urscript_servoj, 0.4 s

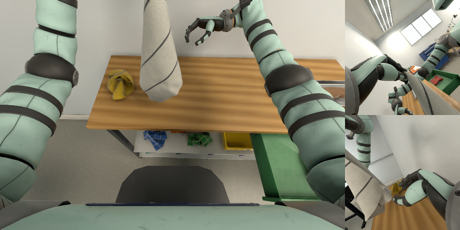R joints 73 26 -20 39 150 -114 33, 574 -70 1068, -71 59 -37, 64 77 0, 27, tips 12 19 104, 18 59 105, 3 59 105. L joints 78 25 -5 74 153 -115 5, 474 32 1253, -29 -59 -75, 16 75 -65, 0, tips 12 -36 105, 20 -43 106, 3 -38 105. Torso joints 249. Base. Head 0 55. Camera 127 0 1356, 47 0 -88, 0 -100 0
servoj([1.2828, 0.4562, -0.3558, 0.6796, 2.6247, -1.9842, 0.5823]) # right
rq_move(169) # right
set_thumb([0.012, 0.019, 0.104]) # right
set_index([0.018, 0.059, 0.105]) # right
set_middle([0.003, 0.059, 0.105]) # right
servoj([1.3626, 0.4372, -0.0880, 1.2902, 2.6786, -2.0122, 0.0937]) # left
rq_move(255) # left
set_thumb([0.012, -0.036, 0.105]) # left
set_index([0.020, -0.043, 0.106]) # left
set_middle([0.003, -0.038, 0.105]) # left
set_torso([0.249])
set_base([0.000, 0.000, 0.0000])
set_head([0.0007, 0.9586])

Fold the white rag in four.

servoj([1.2916, 0.4403, -0.3559, 0.6732, 2.6205, -1.9957, 0.5603]) # right
rq_move(168) # right
set_thumb([0.013, 0.020, 0.104]) # right
set_index([0.018, 0.060, 0.105]) # right
set_middle([0.003, 0.060, 0.105]) # right
servoj([1.3625, 0.4378, -0.0877, 1.2900, 2.6798, -2.0128, 0.0939]) # left
set_thumb([0.015, -0.061, 0.095]) # left
set_index([0.016, -0.028, 0.099]) # left
set_middle([0.004, -0.032, 0.101]) # left
set_head([-0.0009, 0.9591])
